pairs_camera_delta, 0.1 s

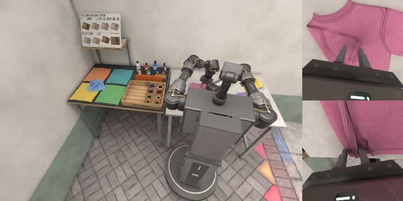R 404 101 1295, -24 61 76, 95 29 7, 34. L 524 -133 1458, -2 64 77, 81 47 -37, 35. Base. Camera 1855, -6 -67 -74

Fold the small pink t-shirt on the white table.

R: position x=-8 y=+1 z=+3 rotation rx=-0.1 ry=-0.2 rz=+0.1 grip=+1 | L: position x=-3 y=-12 z=-14 rotation rx=-0.9 ry=+0.8 rz=-1.3 grip=+3 | base forward=+0 left=+0 turn_left=+0.0
